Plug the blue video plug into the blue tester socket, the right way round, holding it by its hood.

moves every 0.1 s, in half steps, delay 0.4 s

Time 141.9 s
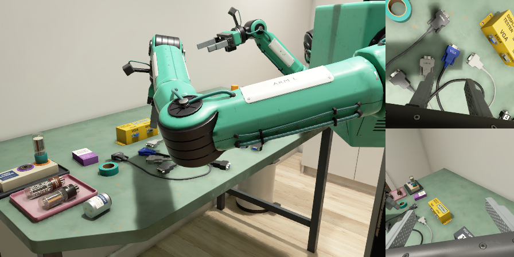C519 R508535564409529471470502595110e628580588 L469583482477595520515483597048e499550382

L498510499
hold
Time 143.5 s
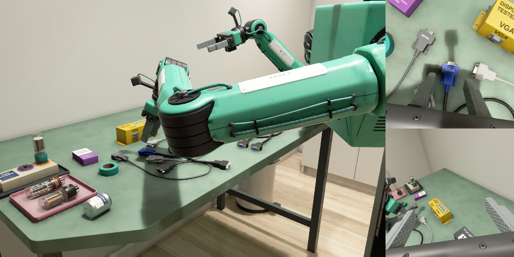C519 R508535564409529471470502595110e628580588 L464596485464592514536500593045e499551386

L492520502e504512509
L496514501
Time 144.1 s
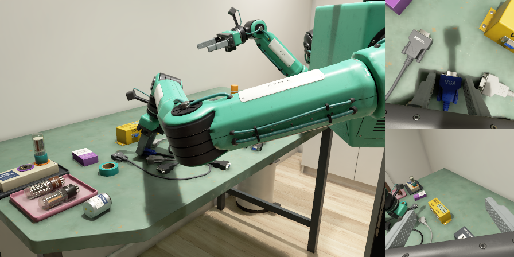C519 R508535564409529471470502595110e628580588 L460606486464592514535500594045e500556389

L502496500500500500460
L502496500500500500460
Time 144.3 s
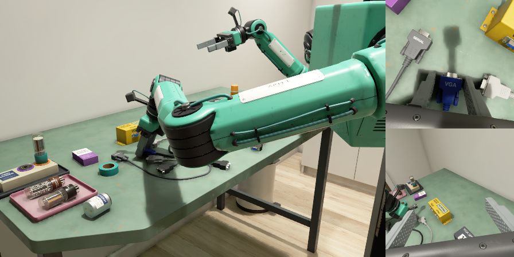C519 R508535564409529471470502595110e628580588 L459607486464592514535500594045e501556389

L501498498500500500467
hold
L502492500
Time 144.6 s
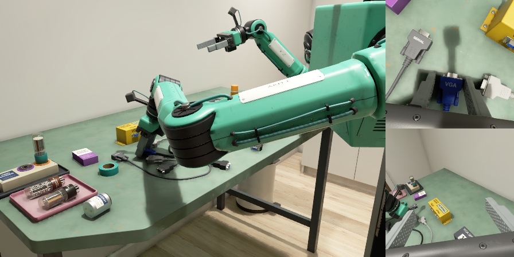C519 R508535564409529471470502595110e628580588 L459607486464592514535500594043e500556389

L503482503
L503472512500504502500
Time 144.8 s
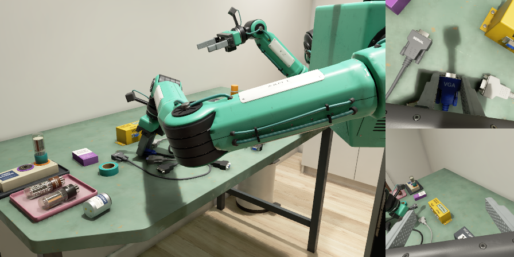C519 R508535564409529471470502595110e628580588 L459607486464592514535500594033e500556389

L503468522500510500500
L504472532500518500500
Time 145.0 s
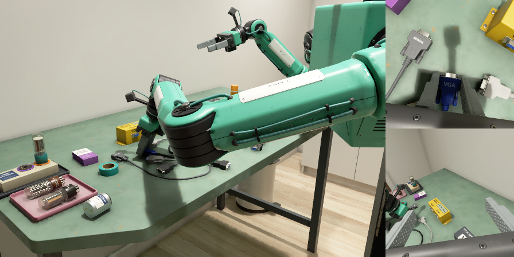C519 R508535564409529471470502595110e628580588 L459607486464592514535500594033e500556389

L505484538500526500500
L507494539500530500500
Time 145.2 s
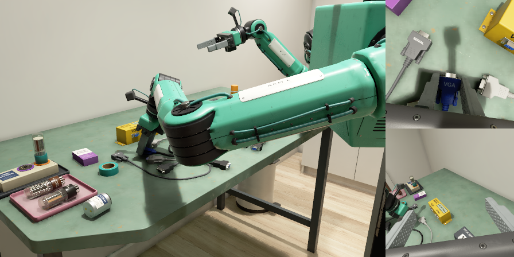C519 R508535564409529471470502595110e628580588 L459605487464592514535500594033e500554390

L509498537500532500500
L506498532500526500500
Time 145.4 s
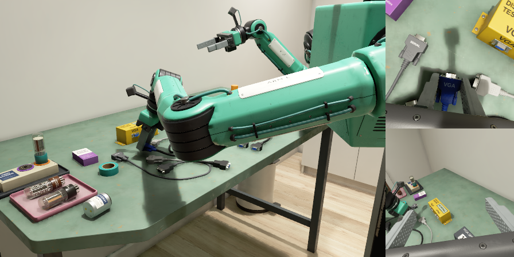C519 R508535564409529471470502595110e628580588 L460601490465592515540500592035e500552392

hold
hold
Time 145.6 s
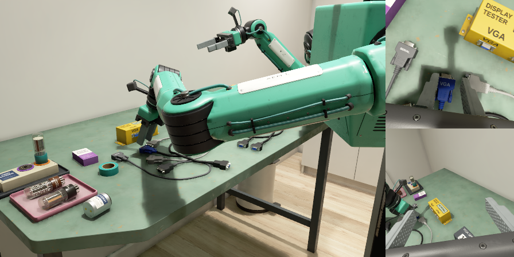C519 R508535564409529471470502595110e628580588 L460600495466592519549500587017e500551395

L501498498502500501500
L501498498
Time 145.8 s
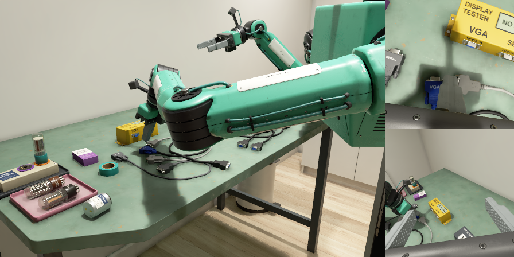C519 R508535564409529471470502595110e628580588 L461601499469592522559500581000e500551397

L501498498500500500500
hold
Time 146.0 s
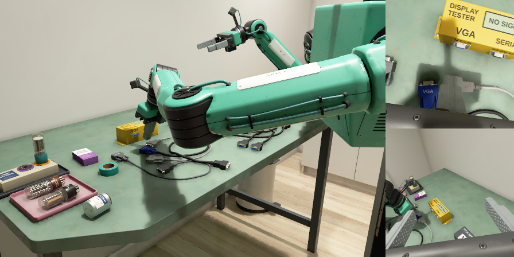C519 R508535564409529471470502595110e628580588 L461601500469592523561500579000e500551398

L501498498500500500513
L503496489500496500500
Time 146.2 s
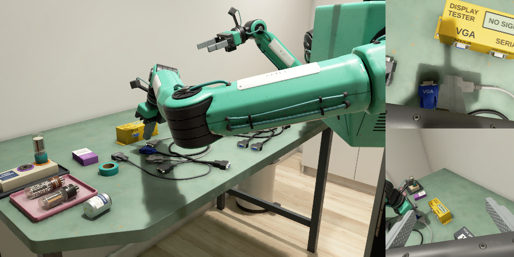C519 R508535564409529471470502595110e628580588 L461601500469592524561500579000e500551397

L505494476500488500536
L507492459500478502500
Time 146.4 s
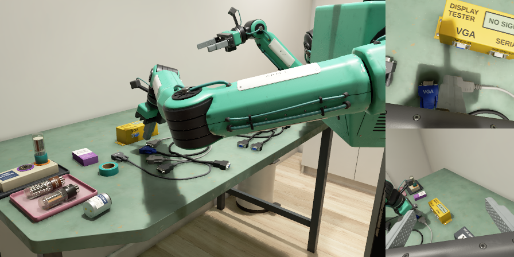C519 R508535564409529471470502595110e628580588 L460601500469592524561500579000e500551397

L510490446500472502506
L505498453500476500500
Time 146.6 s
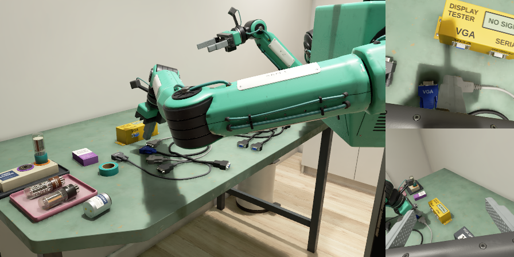C519 R508535564409529471470502595110e628580588 L460601500469592524561500579010e500551397

L498514476500484500500
L492526494
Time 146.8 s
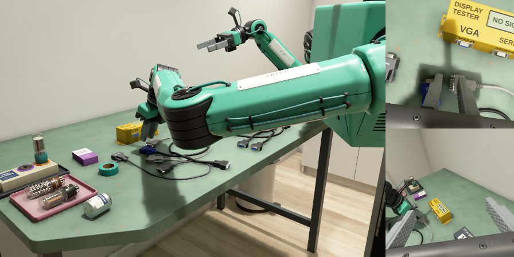C519 R508535564409529471470502595110e628580588 L461600497468592522556500583036e499551394

L492530502
L492524502
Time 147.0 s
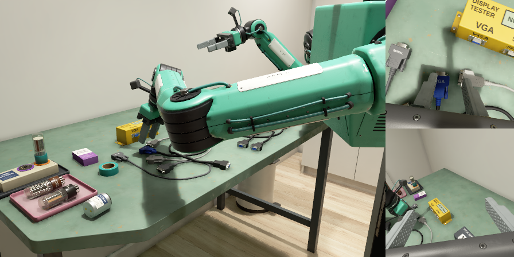C519 R508535564409529471470502595110e628580588 L462599491465592518547500588040e499551390

L494516501
L496508501
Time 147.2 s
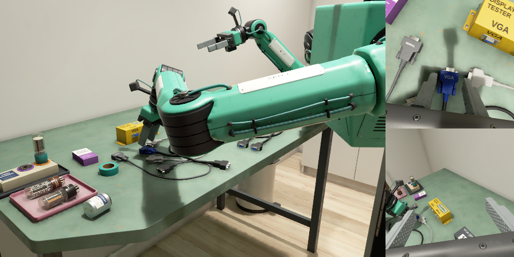C519 R508535564409529471470502595110e628580588 L461602489464592517543500590040e499552390

hold
hold
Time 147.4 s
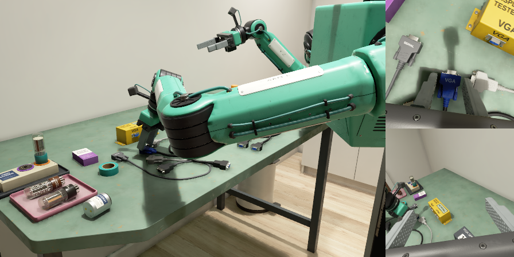C519 R508535564409529471470502595110e628580588 L460605490465592516543500590040e500554391

L501498498502500500460
hold
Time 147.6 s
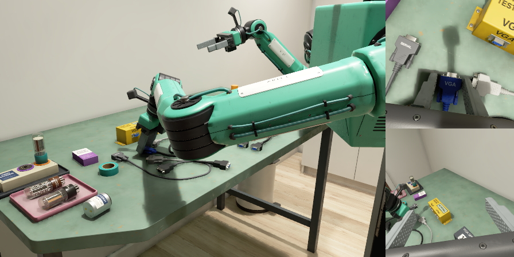C519 R508535564409529471470502595110e628580588 L459607490464592516543500590040e500554391

L501498498500500500500
hold
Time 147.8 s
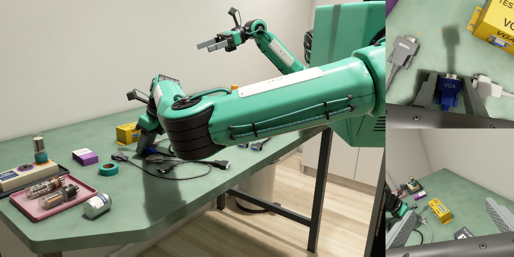C519 R508535564409529471470502595110e628580588 L459607490464592517543500590040e500554391

hold
L502492500
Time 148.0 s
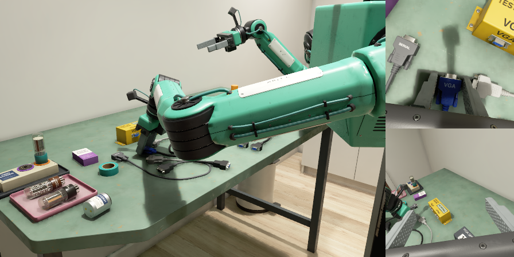C519 R508535564409529471470502595110e628580588 L459607490465592517543500590033e500554391

L500480502
L501470512500504500500
L502466524500512500500e499490523
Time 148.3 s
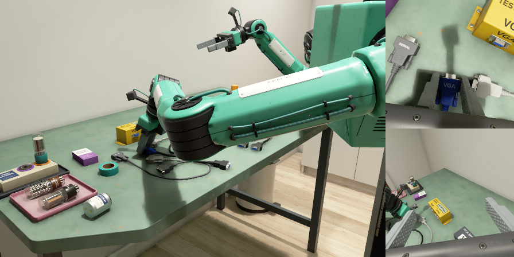C519 R508535564409529471470502595110e628580588 L459607490465592517543500590033e500554391

L504474532500522500500
L505486538500528500500
